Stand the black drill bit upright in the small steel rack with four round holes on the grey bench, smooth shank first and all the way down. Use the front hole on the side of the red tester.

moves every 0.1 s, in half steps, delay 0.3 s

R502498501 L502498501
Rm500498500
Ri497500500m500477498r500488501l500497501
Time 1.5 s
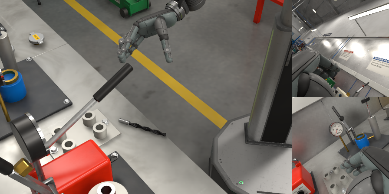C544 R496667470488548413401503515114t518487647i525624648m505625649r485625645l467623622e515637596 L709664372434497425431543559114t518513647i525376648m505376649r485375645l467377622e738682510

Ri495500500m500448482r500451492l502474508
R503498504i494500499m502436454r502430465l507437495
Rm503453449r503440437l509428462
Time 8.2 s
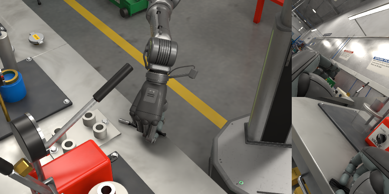C544 R503714437505600498461500408002t521541626i522569627m507552581r488548573l475548566e512660549 L709664372434497425432543559114t518513647i525376648m505376649r485375645l467377622e738682510

Rt500503500i500497500m500501497r500501497l500501497
Rt500504500i500496500
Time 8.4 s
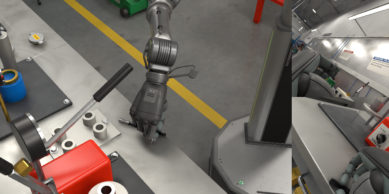C544 R503714437505600498461500408001t521542626i522569627m508552579r488549571l475548564e512660549 L709664372434497425432543559114t518513647i525376648m505376649r485375645l467377622e738682510

Rt500504499m500501498r499501498
Ri501495499m500501499r499502499
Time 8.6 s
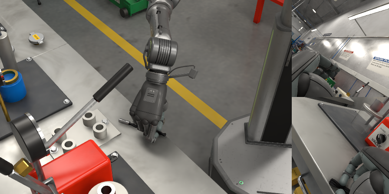C544 R503714437505600498461500408000t521542626i522569627m508552577r488549569l475548562e512660549 L709664372434497425432543559114t518513647i525376648m505376649r485375645l467377622e738682510

Rt501505498r499502499
hold
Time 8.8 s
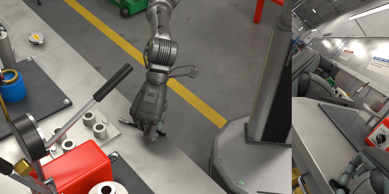C544 R503714437505600497462499408000t521543627i522568628m508553575r489550568l474549561e511660549 L709664372434497425431543559114t518513647i525376648m505376649r485375645l467377622e738682510

hold
R500494504
R500484504502500501500
R500468504503500504500
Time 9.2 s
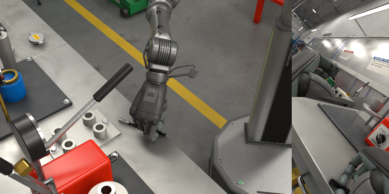C544 R503714437505600497461499408000t521543627i522568628m508553574r488551567l474550561e511660549 L709664372434497425432543559114t518513647i525376648m505376649r485375645l467377622e738682510

R501452503502500505500
R501438503503500511500
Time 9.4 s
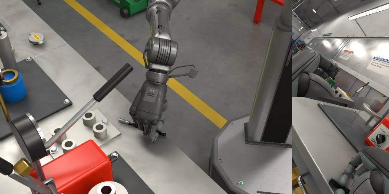C544 R503714437505600498461500408000t521543627i522568629m508553574r488551567l474550561e511660549 L709664372434497425431543559114t518513647i525376648m505376649r485375645l467377622e738682510

R498428504506500514500
R493416505509500518500
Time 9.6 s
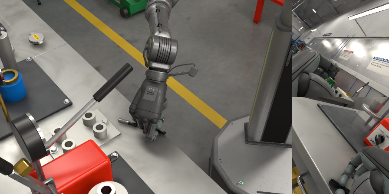C544 R503712438504600498461500408000t521543627i522568629m508553574r488551567l474550561e511659549 L709664372434497425432543559114t518513647i525376648m505376649r485375645l467377622e738683510

R487406507510500521500
R482402509510500523500
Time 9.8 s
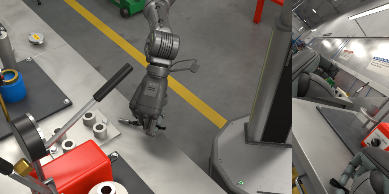C544 R503707438501600499461500408000t521543627i522568629m508553574r488551567l474550561e509658549 L709664372434497425432543559114t518513647i525376648m505376649r485375645l467377622e738682510

R478402511511500526500
R475408514510500523500t500505498i501494497
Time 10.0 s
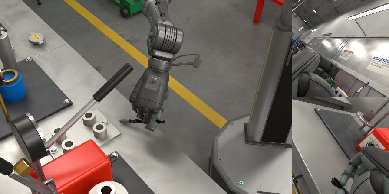C544 R502701438497600501461500408000t521543627i522568629m508553574r488551567l474550561e506656548 L709664372434497425432543559114t518513647i525376648m505376649r485375645l467377622e738682510

R472416515511500522500
R472428515509500518500
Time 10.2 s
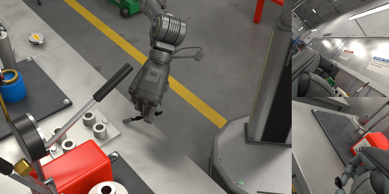C544 R500694439490599503461499408000t521543627i522568629m508553574r488551567l474550561e503653546 L709664372434497425432543559114t518513647i525376648m505376649r485375645l467377622e738682510

R476442512508500515500
R484460510505500512500
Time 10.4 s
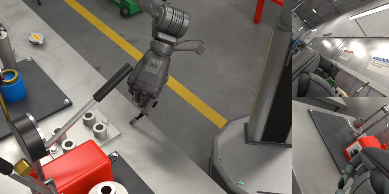C544 R498687440484599506461499408000t521543627i522568629m508553574r488551567l474550561e499649544 L709664372434497425432543559114t518513647i525376648m505376649r485375645l467377622e738682510

hold
hold
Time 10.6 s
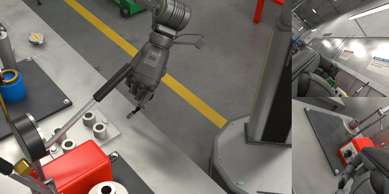C544 R495681441479598508461500408000t521543627i522568629m508553574r488551567l474550561e496645543 L709664372434497425432543559114t518513647i525376648m505376649r485375645l467377622e738682510

hold
hold
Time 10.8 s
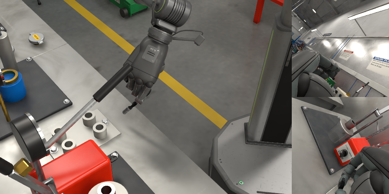C544 R493679441477597510461500408000t521543627i522568629m508553574r488551567l474550561e493642542 L709664372434497425432543559114t518513647i525376648m505376649r485375645l467377622e738682510

hold
R504494502497500494500t500504499i500495498
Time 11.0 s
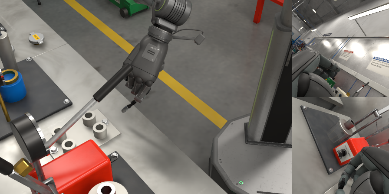C544 R493678442476596510461500408000t521543627i522568629m508553574r488551567l474550561e493642542 L709664372434497425432543559114t518513647i525376648m505376649r485375645l467377622e738682510

R504492502496500487500t500503499i500496498
R501492503492500480500i500497498m500500501
R500492504490500479500t500502499m500500502r500499501l501500501
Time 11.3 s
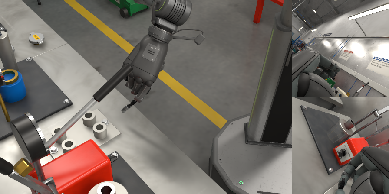C544 R493678442476596510461500408000t521543627i522568629m508553574r488551567l474550561e493642542 L709664372434497425432543559114t518513647i525376648m505376649r485375645l467377622e738682510

R500494504492500480500i500498499m500499503r500499502l501499502
R501494503492500485500m500499503r500499503l501499503
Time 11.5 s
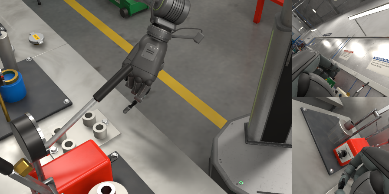C544 R493678441479597509461500408001t521542627i522568629m508553574r488551567l474550561e492640543 L709664372434497425432543559114t518513647i525376648m505376649r485375645l467377622e738682510

Rm500499503
Rt500502500m500500503r500499502l500499502
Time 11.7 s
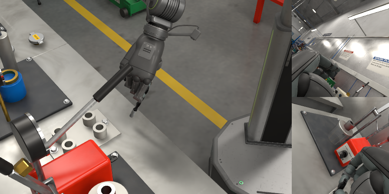C544 R493677441485599507461500408001t521542627i522568629m508553576r488551567l474549561e489636544 L709664372434497425432543559114t518513647i525376648m505376649r485375645l467377622e738682510

R502496501499500497500r500499502
Rm500500502
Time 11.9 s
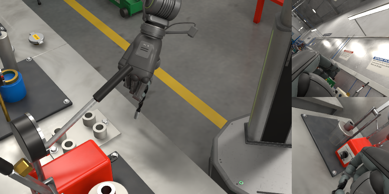C544 R493677442489599505461500408000t521542627i522568629m508552578r488550570l475549563e487632546 L709664373434497425432543559114t518513647i525376648m505376649r485375645l467377622e738682510

Rl501500501
Rr500500501
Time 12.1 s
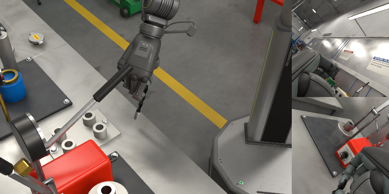C544 R493677441490599504461500408001t521542628i522568629m508552579r488550571l474548564e486631547 L709664372434497425432543559114t518513647i525376648m505376649r485375645l467377622e738682510

R501494503t501503499m500500501l501500501
R488482501497506496500t501505497i501495497m500500499r500500499l500500499
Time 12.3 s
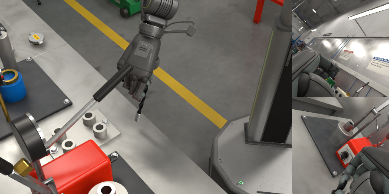C544 R493677441491599504461500408001t521542628i522568629m508552580r488549572l474548565e486630547 L709664372434497425432543559114t518513647i525376648m505376649r485375645l467377622e738682510

R471466499495512493500t501506497i501494497m500501497r500501497l500501498
R442452495491520486500t501507497m500500496l501501497
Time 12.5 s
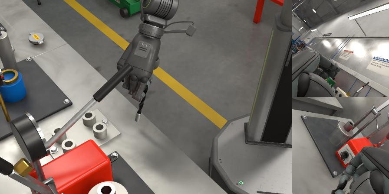C544 R493677441491599504461500408000t521542628i522568629m508552581r488549572l475548565e486630547 L709664372434497425432543559114t518513647i525376648m505376649r485375645l467377622e738682510

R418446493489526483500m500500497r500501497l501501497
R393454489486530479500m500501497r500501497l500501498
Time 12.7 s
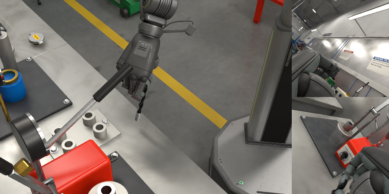C544 R493676441491600504460500408000t521542628i522568629m508552580r488549572l474548565e486629547 L709664372434497425432543559114t518513647i525376648m505376649r485375645l467377622e738682510

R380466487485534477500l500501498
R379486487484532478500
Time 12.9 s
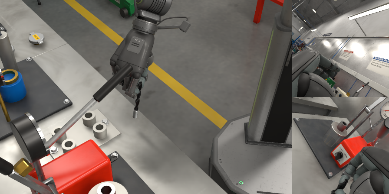C544 R488673441495600502456500410000t521543628i522568629m508552578r488550570l475548563e483623547 L709664372434497425432543559114t518513647i525376648m505376649r485375645l467377622e738682510

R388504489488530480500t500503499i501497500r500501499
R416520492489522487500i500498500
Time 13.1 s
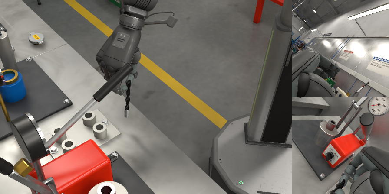C544 R480670440501600499449499414000t521545627i522565628m508553576r488551568l474549562e479612548 L709664373434497425432543559114t518513647i525376648m505376649r485375645l467377622e738682510

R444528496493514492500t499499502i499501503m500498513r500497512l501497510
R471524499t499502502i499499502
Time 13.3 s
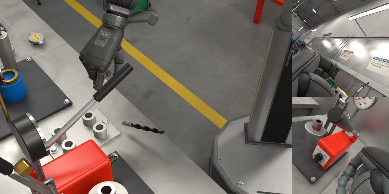C544 R471669438507600495441500419000t522548626i523563627m508553575r488551567l474550561e476605548 L709664373434497425432543559114t518513647i525376648m505376649r485375645l467377622e738682510

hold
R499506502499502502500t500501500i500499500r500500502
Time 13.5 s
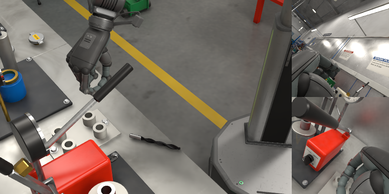C544 R464670437511599492437501423000t522548626i523563628m508553575r488551567l474549561e476604548 L709664372434497425432543559114t518513647i525376648m505376649r485375645l467377622e738682510

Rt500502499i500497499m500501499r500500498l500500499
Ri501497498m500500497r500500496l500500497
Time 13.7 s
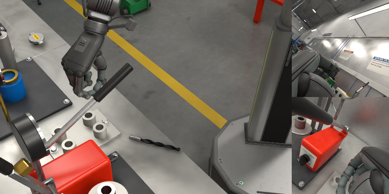C544 R462672437512599491435501424000t521548628i522564630m508551587r488548578l475546570e477607548 L709664372434497425432543559114t518513647i525376648m505376649r485375645l467377622e738682510

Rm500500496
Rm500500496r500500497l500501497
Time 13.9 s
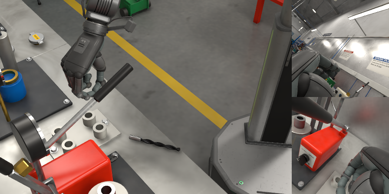C544 R462673437512599491435500424000t521548628i522564630m508551588r488548579l475547571e477608548 L709664372434497425432543559114t518513647i525376648m505376649r485375645l467377622e738682510

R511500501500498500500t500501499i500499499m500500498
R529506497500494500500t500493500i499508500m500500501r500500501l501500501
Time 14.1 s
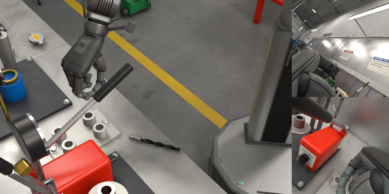C544 R462673437511599491435500424000t521548628i523563630m508552586r488548576l475547568e477608548 L709664372434497425432543559114t518513647i525376648m505376649r485375645l467377622e738682510

R554516492501490503500t499485501i497518500m500500503r500500502l500500502
R582528486503484504500t499482499i497518500
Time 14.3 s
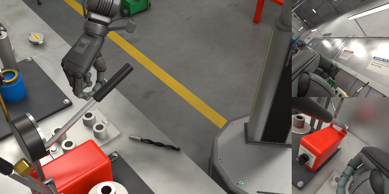C544 R462673437511599491435500424000t521548628i523563630m508552583r488548574l474547567e477608548 L709664372434497425432543559114t518513647i525376648m505376649r485375645l467377622e738682510

R601536483502480505500t499485500i498514500m499500503r500500503l500500502
R617542479502478505500i499507500m499500503l500500502
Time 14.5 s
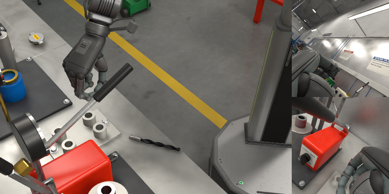C544 R463674437511599491436500423000t520545628i522567629m508551584r488548575l475547567e477609548 L709664372434497425432543559114t518513647i525376648m505376649r485375645l467377622e738682510

R626546480502476505500
R629550481503474506500l500499501
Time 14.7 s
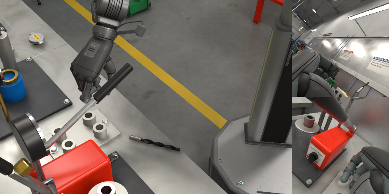C544 R469676435511599492439500421015t520533628i520580629m508552586r488548576l474547568e479613547 L709664373434497425432543559114t518513647i525376648m505376649r485375645l467377622e738682510

R630554480503474506500
R627558480503474506500
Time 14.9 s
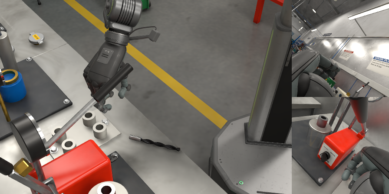C544 R478680434509599493444499417022t519528628i520584630m507551588r488548578l474547570e482621546 L709664372434497425432543559114t518513647i525376648m505376649r485375645l467377622e738682510

R620564477504474505500l501500500
R606568474503476504500
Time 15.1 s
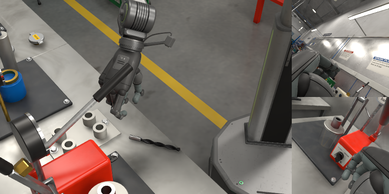C544 R488684432508600494450499414023t519527628i520585630m507552588r488548578l474546571e486631545 L709664372434497425432543559114t518513647i525376648m505376649r485375645l467377622e738682510

R584570474503478504500
R557566473
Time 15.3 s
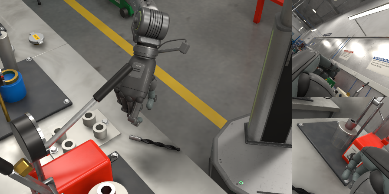C544 R497689431507600496456499410023t519527628i520585630m507552588r488548578l474546571e493641543 L709664372434497425432543559114t518513647i525376648m505376649r485375645l467377622e738682510

R533554479501490503500
R518534487
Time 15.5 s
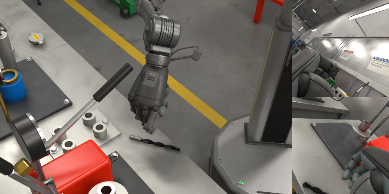C544 R505694429506600497462500408023t519527628i520585630m507552588r489548578l475546571e500651540 L709664372434497425432543559114t518513647i525376648m505376649r485375645l467377622e738682510

R507516495
hold
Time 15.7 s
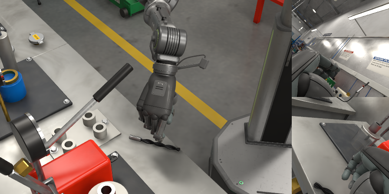C544 R510699426505600498466500406023t519527628i520585630m507552588r489548578l475546571e507658538 L709664372434497425431543559114t518513647i525376648m505376649r485375645l467377622e738682510

hold
hold
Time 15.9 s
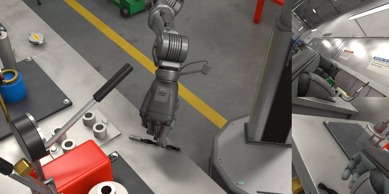C544 R511702425505600498467500406023t519527628i520585630m507552588r489548578l475546571e511662536 L709664372434497425431543559114t518513647i525376648m505376649r485375645l467377622e738682510

R506508497t501503500i501497500
R511518492t501505500i501495500
